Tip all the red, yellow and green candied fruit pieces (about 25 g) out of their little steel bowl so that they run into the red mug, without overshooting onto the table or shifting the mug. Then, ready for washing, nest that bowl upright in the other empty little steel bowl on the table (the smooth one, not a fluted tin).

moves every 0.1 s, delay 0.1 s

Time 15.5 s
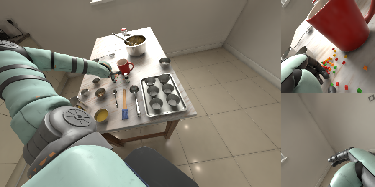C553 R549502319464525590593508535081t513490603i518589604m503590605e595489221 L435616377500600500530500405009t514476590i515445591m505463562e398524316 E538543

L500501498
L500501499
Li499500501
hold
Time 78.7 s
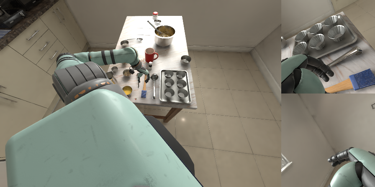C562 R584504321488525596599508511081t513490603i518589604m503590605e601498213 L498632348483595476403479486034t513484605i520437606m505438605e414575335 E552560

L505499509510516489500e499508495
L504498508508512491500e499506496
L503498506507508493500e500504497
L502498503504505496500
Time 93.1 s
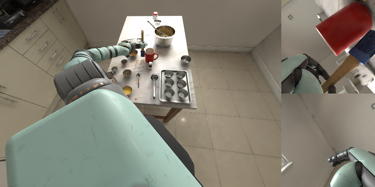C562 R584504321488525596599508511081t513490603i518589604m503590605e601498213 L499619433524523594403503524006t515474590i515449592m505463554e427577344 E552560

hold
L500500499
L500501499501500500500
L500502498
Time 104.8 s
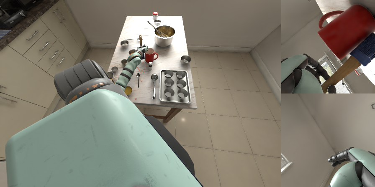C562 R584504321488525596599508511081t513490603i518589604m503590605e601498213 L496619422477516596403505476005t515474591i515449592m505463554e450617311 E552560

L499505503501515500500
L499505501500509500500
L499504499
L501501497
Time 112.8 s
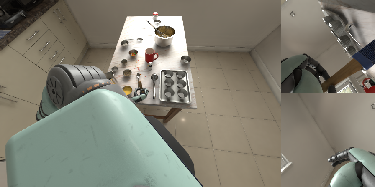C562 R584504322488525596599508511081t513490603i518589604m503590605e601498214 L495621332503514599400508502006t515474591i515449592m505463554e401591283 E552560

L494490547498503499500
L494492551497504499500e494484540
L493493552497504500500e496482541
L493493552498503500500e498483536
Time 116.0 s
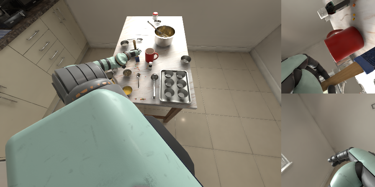C562 R584504322488525596599508511081t513490603i518589604m503590605e602498214 L485623416501530595401513497005t515474590i515449592m505463554e412584327 E552560

L507499478500484500500
L508499475500485500500
L510499475500488500500
L511498476500491500500
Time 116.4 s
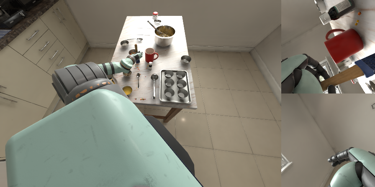C562 R584504321488525596599508511081t513490603i518589604m503590605e601498213 L487623407480530593404512476005t515474590i515449592m505463554e413586326 E552560

L511498477500494500500e508515492
L511498477500497500500e506511493
L511499476e504510492
L510499476500503500500
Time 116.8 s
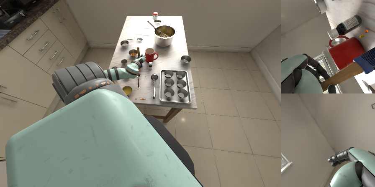C562 R584504322488525596599508511081t513490603i518589604m503590605e601498213 L492624397471531591407512466005t515474590i515449592m505463554e416593322 E552560

L509498476500507500500
L508498476500510500500
L507499475500511500500
L506499476501513499500
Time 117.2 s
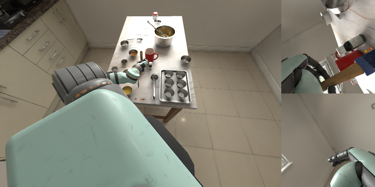C562 R584504322488525596599508511081t513490603i518589604m503590605e601498214 L496624385481531593403511477005t514474590i515449592m505463554e413592319 E552560

L505499476501515499500
L502499475500517500500
L500499475500517500500e484476502
L499499475500515500500e486479500
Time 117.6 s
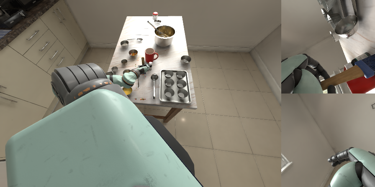C562 R584504322488525596599508511081t513490603i518589604m503590605e601498213 L499624376501530595401512497005t514474590i515449592m505463554e408587318 E552560

L498499475500512500500
L498498475500508500500
L498498474
L498499474
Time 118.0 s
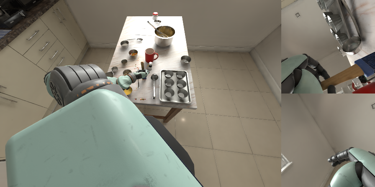C562 R584504322488525596599508511081t513490603i518589604m503590605e602498214 L499624363518531593402512515005t515474590i515449592m505463554e402580314 E552560

L499499474
L499498474
L498498474
L498499474
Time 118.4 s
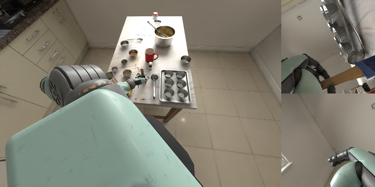C562 R584504322488525596599508511081t513490603i518589604m503590605e602498214 L498624352518531593402512515005t514474590i515449592m505463554e400582308 E552560

L498499475500501500500
L498499474500502500500e496499490
L498498474e497499491
L498499475500501500500
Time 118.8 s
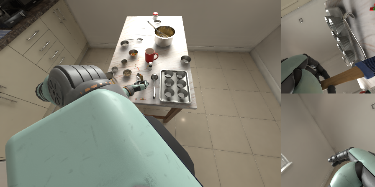C562 R584504322488525596599508511081t513490603i518589604m503590605e602498214 L497624341519531593402512516005t514474590i515449592m505463554e398582302 E552560

L498499475500502500500
L498499476
L498499480
L499499487500501500500
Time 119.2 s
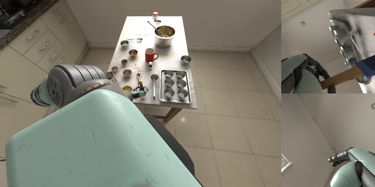C562 R584504322488525596599508511081t513490603i518589604m503590605e601498214 L496624330521531593402512518005t515474590i515449592m505463554e397582297 E552560

L499498492
hold
hold
hold
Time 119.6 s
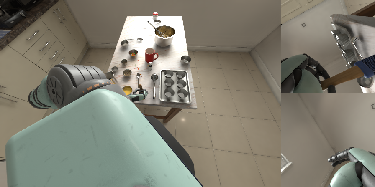C562 R584504322488525596599508511081t513490603i518589604m503590605e601498214 L496624328522531593403512519005t515474590i515449592m505463554e397582296 E552560

hold
L500498500
L500495506
L500491515
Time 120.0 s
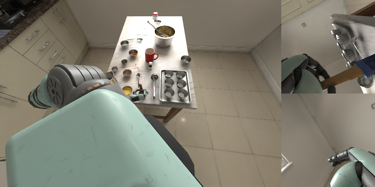C562 R584504322488525596599508511081t513490603i518589604m503590605e601498214 L496624328522531593403512519005t515474590i515449592m505463554e396582296 E552560

L499489527500501499500
L497489538500502500500
L496490545499502500500e500479531
L496492548499502500500e502478532
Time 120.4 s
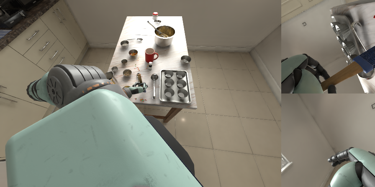C562 R584504322488525596599508511081t513490603i518589604m503590605e601498214 L495619342524531592403512521005t515474590i515449592m505463554e396574308 E552560

L496493550500502500500e504480529
L495494550500502500500e505483524
L495495550499502500500e505486520
L495495550499502500500e507491518
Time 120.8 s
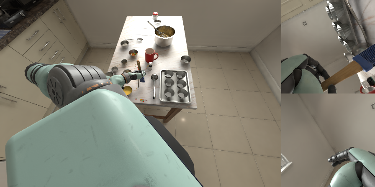C562 R584504322488525596599508511081t513490603i518589604m503590605e602498213 L494618365528532590404513525005t515474590i515449592m505463554e398566319 E552560

L495496550499502500500e508495517
L495497550499502500500e510497518
L494497550e513492523
L494498549499502500500e518485530
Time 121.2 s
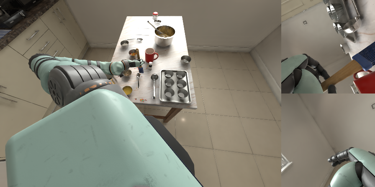C562 R584504322488525596599508511081t513490603i518589604m503590605e602498213 L492616388531534589405514528005t515474590i515449592m505463554e403563328 E552560

L495499549499502500500e523481534
L495499550499502500500e526485532
L495499550499503500500
L494501548498503500500
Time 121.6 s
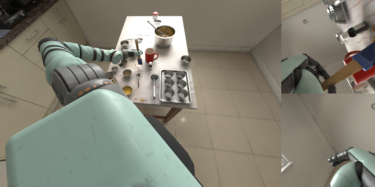C562 R584504322488525596599508511081t513490603i518589604m503590605e602498213 L490617411535534587406514532005t515474590i515449592m505463554e414557342 E552560

L495506541498502500500
L497510532
L498511518
L499510506
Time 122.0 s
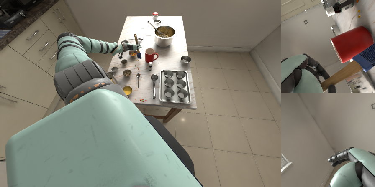C562 R584504321488525596599508511081t513490603i518589604m503590605e602498213 L489621428538536585408515535005t515474590i515449592m505463554e424563348 E552560

L500508500
L500505498
L500502498500500500500t499497499
hold
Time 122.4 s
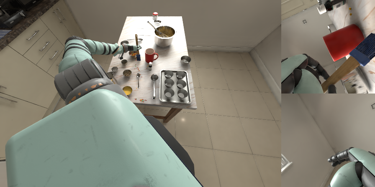C562 R584504321488525596599508511081t513490603i518589604m503590605e602498213 L489625429538536585407515535005t515474590i515449592m505463554e426565349 E552560

L500499498
hold
hold
L499498495
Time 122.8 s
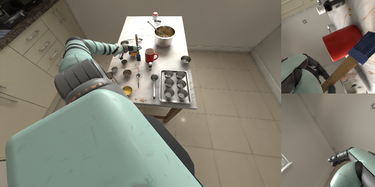C562 R584504321488525596599508511081t513490603i518589604m503590605e602498213 L489625429538536585407515535005t514474590i515449592m505463554e426565349 E552560

L497498493
L495499489500501500500
L494499485
L493499481
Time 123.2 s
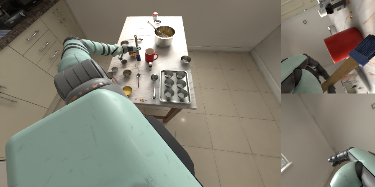C562 R584504321488525596599508511081t513490603i518589604m503590605e601498213 L488624427538536585408515535005t514474590i515449592m505463554e424564348 E552560

L492500477500499500500
L491501474500497500500
L492500474500494500500e479499483
L494500474501490500500e477507478
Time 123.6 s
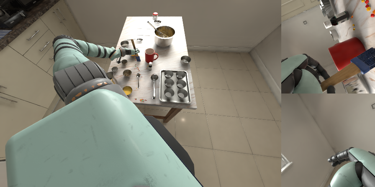C562 R584504322488525596599508511081t513490603i518589604m503590605e602498214 L484624418536536586407515533005t513474590i515449592m505463554e417560344 E552560

L496500474501487499500
L498498477501484499500
L500497480501483500500
L502496482501483500500
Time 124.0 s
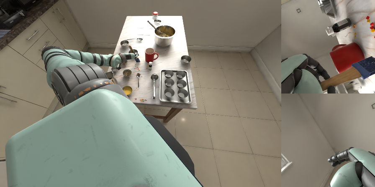C562 R584504321488525596599508511081t513490603i518589604m503590605e602498213 L481624406516536592402515511006t514474591i515449592m505463554e405572326 E552560

L504496483501483500500e500520485
L505498485500483500500t502496498e504512496
L506500485500482500500e507514499
L509500484500482500500
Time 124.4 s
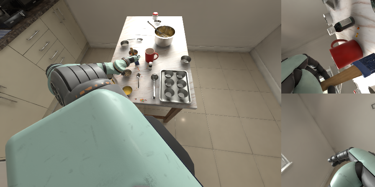C562 R584504322488525596599508511081t513490603i518589604m503590605e602498213 L483624400491535593402515485005t514474590i515449592m505463554e406580323 E552560

L513499483499483500500
L516498480499486500500
L517498478500491500500
L516498477500500500500
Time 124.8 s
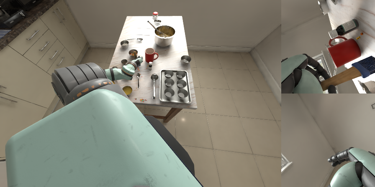C562 R584504321488525596599508511081t513490603i518589604m503590605e601498213 L487624393472536589408515464006t515474590i515449592m505463554e412589320 E552560

L514498478501509500500e496496500
L510499479501514500500e489484504
L508499479500517500500
L507499476500516500500
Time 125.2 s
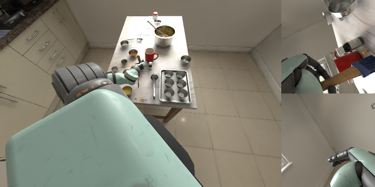C562 R584504322488525596599508511081t513490603i518589604m503590605e601498213 L493624384480536591405515473005t515474590i515449592m505463554e411590319 E552560

L506499474500514500500
L505498474500512500500
L503499473500511500500
L500499472500509500500
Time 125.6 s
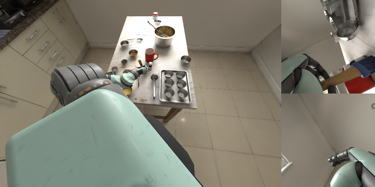C562 R584504322488525596599508511081t513490603i518589604m503590605e602498213 L497624373499536593401515494005t515474590i515449592m505463554e407584318 E552560

L499499473500508500500
L499498473500507500500e493492495
L499499473500506500500
L499499473500504500500
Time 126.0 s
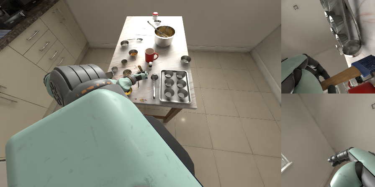C562 R584504322488525596599508511081t513490603i518589604m503590605e602498214 L497624361511536593401515506005t515474590i515449592m505463554e402580315 E552560

L499498473500503499500
L498498473500503500500
L497499472500503500500
L496498473500503500500
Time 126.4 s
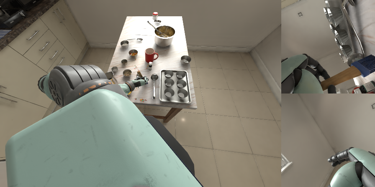C562 R584504322488525596599508511081t513490603i518589604m503590605e601498214 L497624349516536592402515512005t515474590i515449592m505463554e400580310 E552560

L496498474500503500500e494495491
L496499476500503500500e495495493
L496499479e496497492
L497499486500501500500
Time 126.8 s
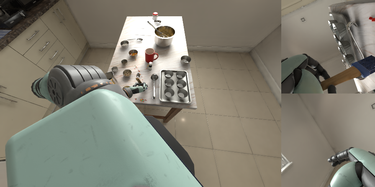C562 R584504322488525596599508511081t513490603i518589604m503590605e602498214 L495624338520536591402515516005t515474590i515449592m505463554e397579305 E552560

L498499492
L499499496
hold
Lt500496499
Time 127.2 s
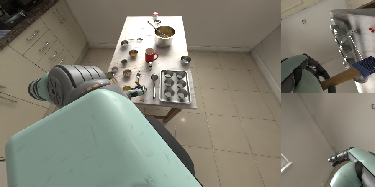C562 R584504322488525596599508511081t513490603i518589604m503590605e602498214 L494625334521536591403515517005t515474590i515449592m505463554e396578303 E552560

hold
L500498500
L500496506
L499493515
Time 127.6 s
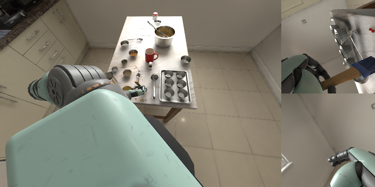C562 R584504322488525596599508511081t513490603i518589604m503590605e602498214 L494624335521536591403515517006t515474590i515449592m505463554e396578304 E552560

L497491526
L496490536500499501500
L495491543500496502500
L494491547501494503500e505487524
